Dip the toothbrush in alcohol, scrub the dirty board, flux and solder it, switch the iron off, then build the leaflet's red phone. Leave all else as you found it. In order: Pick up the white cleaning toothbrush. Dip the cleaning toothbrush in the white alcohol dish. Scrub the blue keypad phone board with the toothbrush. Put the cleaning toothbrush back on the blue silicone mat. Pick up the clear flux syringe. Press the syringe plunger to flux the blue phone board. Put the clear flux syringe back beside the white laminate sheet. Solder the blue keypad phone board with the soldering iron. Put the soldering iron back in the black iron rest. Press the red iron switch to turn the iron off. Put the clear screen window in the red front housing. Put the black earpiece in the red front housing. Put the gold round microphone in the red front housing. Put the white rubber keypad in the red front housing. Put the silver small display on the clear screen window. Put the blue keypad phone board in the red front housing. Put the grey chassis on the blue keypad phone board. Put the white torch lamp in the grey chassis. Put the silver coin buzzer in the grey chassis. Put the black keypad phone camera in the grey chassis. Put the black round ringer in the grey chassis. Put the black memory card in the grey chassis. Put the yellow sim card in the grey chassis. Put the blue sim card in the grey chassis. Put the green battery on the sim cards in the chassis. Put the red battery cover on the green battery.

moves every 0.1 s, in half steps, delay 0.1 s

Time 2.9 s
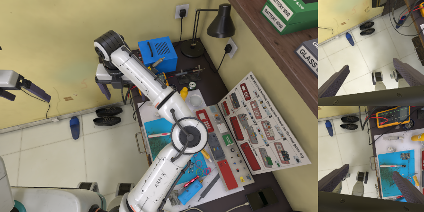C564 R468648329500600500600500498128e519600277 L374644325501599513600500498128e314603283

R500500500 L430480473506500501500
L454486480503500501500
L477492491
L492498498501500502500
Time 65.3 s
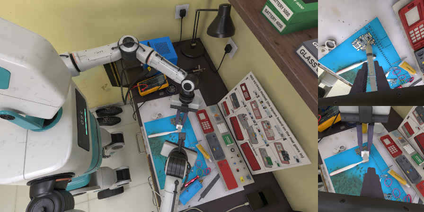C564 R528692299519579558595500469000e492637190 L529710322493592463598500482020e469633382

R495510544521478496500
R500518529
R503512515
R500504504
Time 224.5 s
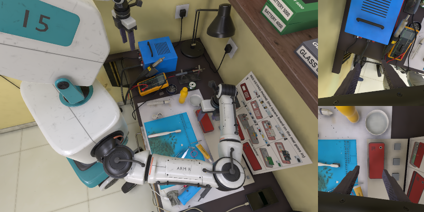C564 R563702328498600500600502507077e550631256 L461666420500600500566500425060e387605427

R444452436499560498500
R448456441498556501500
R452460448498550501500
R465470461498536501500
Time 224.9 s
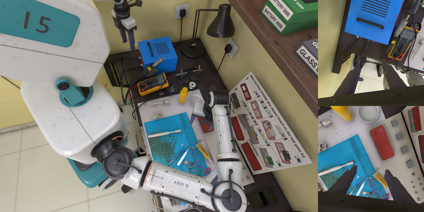C564 R552691315500600501594500465080e547628241 L461665420500600500566500425060e387605427

R478482474498524501500
R490492488
hold
R498502501498500501500
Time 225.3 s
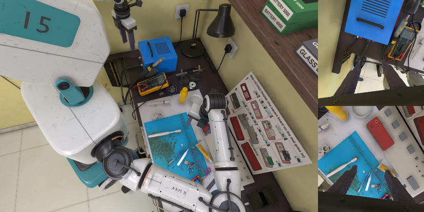C564 R547688310501600500587500451080e545627235 L461666420500600500566500425060e387605427

hold
R500500500
hold
hold
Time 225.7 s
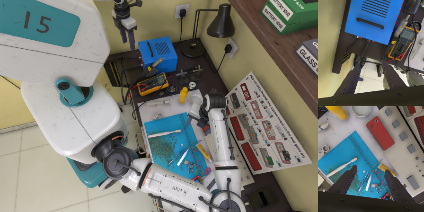C564 R547688310500600500587500451080e545627235 L461666420500600500566500425060e387605427

hold
hold
hold
hold
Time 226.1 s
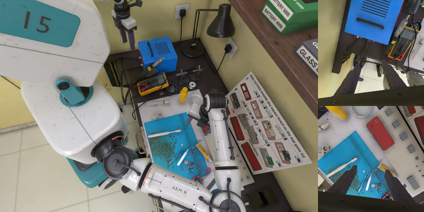C564 R547688310500600500587500451080e545627236 L461666420500600500566500425060e387605427

hold
hold
hold
hold
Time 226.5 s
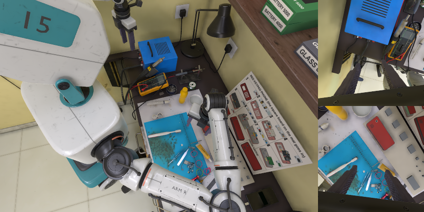C564 R547688310500600500587500451080e545627236 L461666420500600500566500425060e387605427

hold
hold
hold
hold
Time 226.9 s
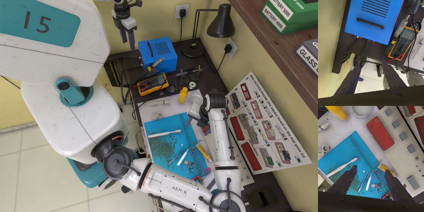C564 R547688310500600500587500451080e545627236 L461666420500600500566500425060e387605427

done
